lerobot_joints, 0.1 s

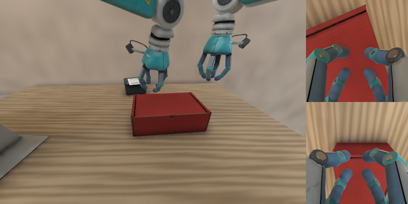R joints 87 43 -81 69 -84 83 83, 571 -208 949, 1 0 -100, -77 64 0, 29, tips 0 -22 122, 20 0 122, 0 20 122, -20 0 122. L joints 96 13 -90 60 -95 79 97, 556 4 922, 25 15 -96, 83 47 29, 34, tips 0 24 123, 24 0 124, 0 -24 123, -24 0 123. Torso joints 440. Base. Head 0 28. Camera 168 0 1060, 88 0 -47, 0 -100 0
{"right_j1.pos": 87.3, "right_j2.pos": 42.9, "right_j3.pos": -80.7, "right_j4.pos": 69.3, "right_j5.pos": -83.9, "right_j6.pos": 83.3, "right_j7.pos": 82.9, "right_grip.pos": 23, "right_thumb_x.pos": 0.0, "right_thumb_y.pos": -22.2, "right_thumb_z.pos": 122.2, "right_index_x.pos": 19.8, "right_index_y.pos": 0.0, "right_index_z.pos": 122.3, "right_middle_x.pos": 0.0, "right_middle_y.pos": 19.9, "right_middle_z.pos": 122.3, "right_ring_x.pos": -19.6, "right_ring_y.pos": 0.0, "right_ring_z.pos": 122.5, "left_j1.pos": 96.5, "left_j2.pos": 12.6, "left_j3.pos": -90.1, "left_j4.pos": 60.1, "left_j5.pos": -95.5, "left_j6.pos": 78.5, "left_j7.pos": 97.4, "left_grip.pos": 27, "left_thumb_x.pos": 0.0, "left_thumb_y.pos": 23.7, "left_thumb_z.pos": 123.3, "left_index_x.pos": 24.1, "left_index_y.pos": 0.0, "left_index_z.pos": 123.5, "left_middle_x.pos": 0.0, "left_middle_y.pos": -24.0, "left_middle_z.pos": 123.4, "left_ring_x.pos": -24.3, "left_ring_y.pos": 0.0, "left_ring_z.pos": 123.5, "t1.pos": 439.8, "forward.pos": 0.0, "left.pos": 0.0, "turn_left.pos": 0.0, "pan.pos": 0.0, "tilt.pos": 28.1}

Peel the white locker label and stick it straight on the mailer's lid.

{"right_j1.pos": 87.3, "right_j2.pos": 43.0, "right_j3.pos": -80.7, "right_j4.pos": 69.5, "right_j5.pos": -83.9, "right_j6.pos": 83.2, "right_j7.pos": 83.0, "right_grip.pos": 19, "right_thumb_x.pos": 0.0, "right_thumb_y.pos": -19.2, "right_thumb_z.pos": 121.2, "right_index_x.pos": 14.8, "right_index_y.pos": 0.0, "right_index_z.pos": 120.3, "right_middle_x.pos": 0.0, "right_middle_y.pos": 14.9, "right_middle_z.pos": 120.3, "right_ring_x.pos": -14.6, "right_ring_y.pos": 0.0, "right_ring_z.pos": 120.5, "left_j1.pos": 97.6, "left_j2.pos": 13.7, "left_j3.pos": -92.9, "left_j4.pos": 62.9, "left_j5.pos": -100.1, "left_j6.pos": 76.2, "left_j7.pos": 93.4, "left_grip.pos": 27, "left_thumb_x.pos": 0.0, "left_thumb_y.pos": 23.7, "left_thumb_z.pos": 123.3, "left_index_x.pos": 24.0, "left_index_y.pos": 0.0, "left_index_z.pos": 123.6, "left_middle_x.pos": 0.0, "left_middle_y.pos": -23.3, "left_middle_z.pos": 123.8, "left_ring_x.pos": -24.1, "left_ring_y.pos": 0.0, "left_ring_z.pos": 123.5, "t1.pos": 439.8, "forward.pos": 0.1, "left.pos": 0.0, "turn_left.pos": 0.0, "pan.pos": 0.0, "tilt.pos": 28.1}
